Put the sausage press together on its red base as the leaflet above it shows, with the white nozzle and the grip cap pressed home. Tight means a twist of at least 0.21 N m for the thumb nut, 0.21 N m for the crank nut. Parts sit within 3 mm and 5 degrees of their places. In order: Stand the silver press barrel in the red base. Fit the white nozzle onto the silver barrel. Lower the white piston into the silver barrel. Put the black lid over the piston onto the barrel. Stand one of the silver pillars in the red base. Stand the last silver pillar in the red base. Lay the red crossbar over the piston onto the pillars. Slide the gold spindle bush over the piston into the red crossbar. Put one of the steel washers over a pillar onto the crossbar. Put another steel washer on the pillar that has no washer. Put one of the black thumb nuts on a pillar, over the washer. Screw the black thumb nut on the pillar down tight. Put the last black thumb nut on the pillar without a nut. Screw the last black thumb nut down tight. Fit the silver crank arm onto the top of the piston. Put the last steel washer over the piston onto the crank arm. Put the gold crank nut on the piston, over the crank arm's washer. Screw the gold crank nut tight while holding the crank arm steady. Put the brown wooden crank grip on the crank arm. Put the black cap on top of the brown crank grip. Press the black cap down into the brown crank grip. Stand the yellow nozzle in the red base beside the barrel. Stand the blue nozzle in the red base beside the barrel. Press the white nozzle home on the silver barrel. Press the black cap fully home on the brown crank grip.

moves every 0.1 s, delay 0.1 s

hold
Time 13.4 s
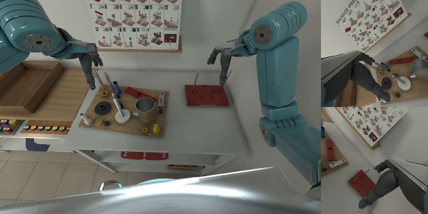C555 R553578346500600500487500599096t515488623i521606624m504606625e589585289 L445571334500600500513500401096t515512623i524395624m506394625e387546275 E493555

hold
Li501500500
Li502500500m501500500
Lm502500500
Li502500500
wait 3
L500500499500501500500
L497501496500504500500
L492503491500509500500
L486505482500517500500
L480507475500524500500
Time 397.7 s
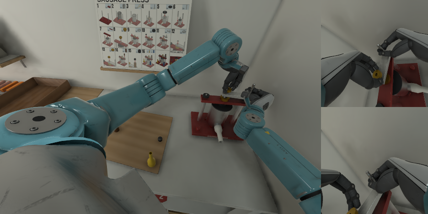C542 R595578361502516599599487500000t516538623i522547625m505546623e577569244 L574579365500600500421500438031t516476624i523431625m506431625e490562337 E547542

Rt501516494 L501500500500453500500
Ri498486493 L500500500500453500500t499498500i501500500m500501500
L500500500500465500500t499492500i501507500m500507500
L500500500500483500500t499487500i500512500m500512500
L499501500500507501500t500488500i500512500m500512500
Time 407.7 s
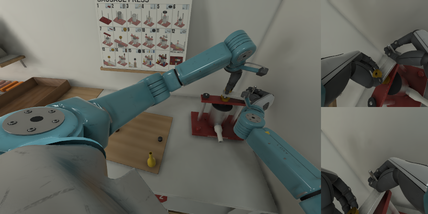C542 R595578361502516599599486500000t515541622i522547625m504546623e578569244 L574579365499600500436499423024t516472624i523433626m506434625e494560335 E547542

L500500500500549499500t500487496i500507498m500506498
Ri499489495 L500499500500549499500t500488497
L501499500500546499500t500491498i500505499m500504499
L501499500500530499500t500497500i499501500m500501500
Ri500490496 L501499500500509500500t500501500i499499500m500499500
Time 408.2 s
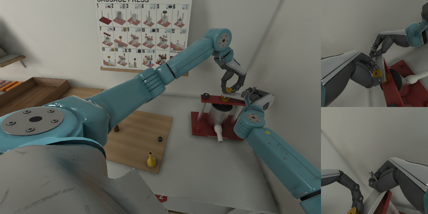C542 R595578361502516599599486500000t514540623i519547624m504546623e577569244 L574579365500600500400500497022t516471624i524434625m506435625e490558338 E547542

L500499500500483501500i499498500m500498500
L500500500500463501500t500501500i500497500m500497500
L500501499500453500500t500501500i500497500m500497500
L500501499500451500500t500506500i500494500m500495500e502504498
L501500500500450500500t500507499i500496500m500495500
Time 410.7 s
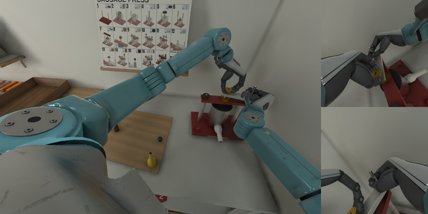C542 R595578361502516599599486500000t514541622i520548625m504546623e577570244 L574579365500600500400500501023t517472624i524434624m506434624e491556338 E547542

L500499500500462500500t499502500i500497500m500497500
L500500500500452500500t499502500i500497500m500497500
L500501499500451500500t500504500i500496500m500496500
L501500499500451500500t500504500
L501500500500450500500t499504500
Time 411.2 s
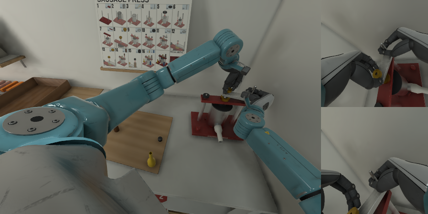C542 R595578361502516599599486500000t514541622i520548625m504546623e577570244 L574579365499600500424499435031t517476624i524430625m506429625e489560338 E547542

L501499500500450499500i500498500m500498500
L500499500500454500500t498497500i500501501m500501501
L500500500500470500500t499491500i500507501m500507501
L500500500500491500500t499488500i500510500m500511500
L499501500500518500500t500489500i500512500m500512500e487503509
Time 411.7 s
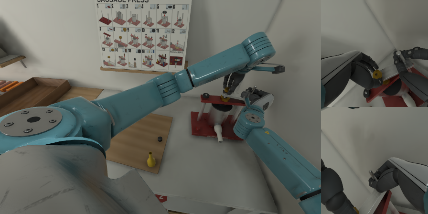C542 R595578361502516599599486500000t514541622i520548625m504546623e577570244 L574579365500600500485500401027t515474624i524432626m506431626e502558331 E547542

L499501501500538500500t501499499i500499499m500499499
L500501500500548500500t501494497i499500498m500499498
L500501500500550500500t501488496i499502498m500500498
L500500500500550500500t500489497i499504499m500502499
L500499500500550500500t500489497i499506499m500504499
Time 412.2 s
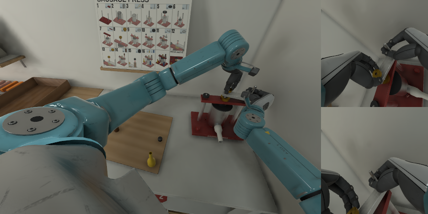C542 R595578361502516599599486500000t514541622i520548625m504546623e577569244 L574579365499600500423499436023t516471624i524433625m506434624e491560337 E547542

L501499501499550499500i499507499m500505499
L501499500499546499500t499492498i499506499m500504499
L501499500500530499500t500497500i500501500m500501500
L500499500500509500500t500501500i500499500m500499500
L500500500500482500500i500498500m500498500
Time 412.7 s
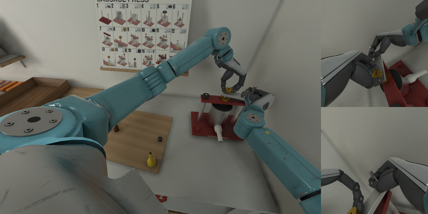C542 R595578361502516599599486500000t514541622i520548625m504546623e577569244 L574579365500600499400500502023t516472624i524433625m506434625e491556338 E547542

L500500500500462501500t500501500i500497500m500497500
L500500499501453500500t500501500i500497500m500496500e492507502
L500500499501451500500t500505500i500495500m500495500
L500500500500450500500t500506500i500497500m500496500
L501500500500450500500i500498500
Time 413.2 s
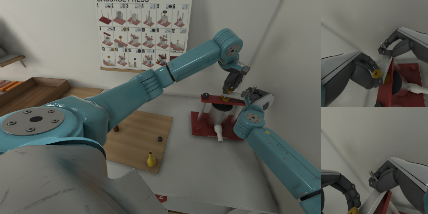C542 R595578361502516599599486500000t514541622i520548625m504546623e577569244 L574579365499600500424500435032t516476624i524428625m506429625e489559339 E547542

Rt505516494 L501500500500450500500i500499500m500498500
L500500500500453500500
L500500499500471500500
L500500499500489500500
hold
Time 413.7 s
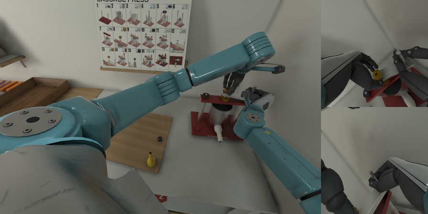C542 R595578361502516599599486500000t514541623i520548625m504546623e577569244 L574579365500600500485500401038t515480624i524427625m506427625e502557332 E547542

hold
Lt500497500i500503500m500502500
L500501500500503500500t500491500i500508500m500508500
L500501500500519500500t500488500i500512500m500511500
L500500500500538500500t500489500i500512500m500511500
L499500501500547500500t500500499i500500499m500499500e468504517
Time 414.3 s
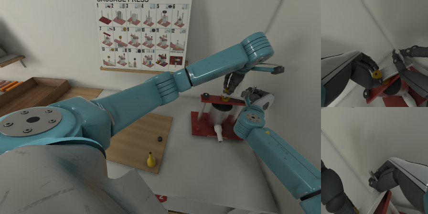C542 R595578361502516599599486500000t514541623i520548625m504546623e577569244 L574579365500600500475500403025t516473624i524434626m506433625e500558333 E547542

Rt505517493 L499500501500550500500t499495498i499500499m500499499
L499501500500550500500t500489496i499501498m500501498
L499500501500550500500t499488497i499504499m500504498
L500500501499550499500t499488497i499506498m500506498
L500499501499547499500t499492498i499505499m500504499
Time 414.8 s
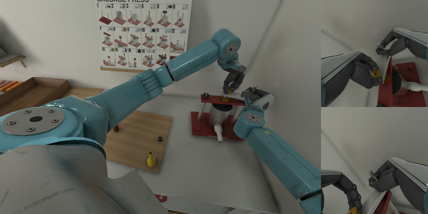C542 R595578361502516599599486500000t514541623i520548625m504546623e578569244 L574579365499600500409499459022t517471624i524434625m506434625e488558339 E547542

L500499501500530499500t500497500i500501500m500501500
L501499501500509499500t500501500i500499500m500499500
L500499501500482500500t500501500i500498500m500498500
L500500501500461501500t499502500i500497500m500497500
L500501500500452500500t500502500i500497500m500497500
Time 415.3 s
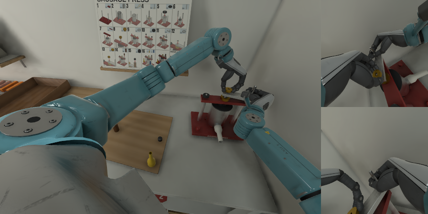C542 R595578361502516599599486500000t514541623i520548625m504546623e577569244 L574579365500600500400500491025t517473624i524434625m506433625e489556339 E547542

L500500499500450500500t499504500i500495500m500496500
L500500499500449500500t499505500m500496500
L501500500500449500500
L501500500500449500500t499503500
L501500500500452500500t499496500i500502500m500502500
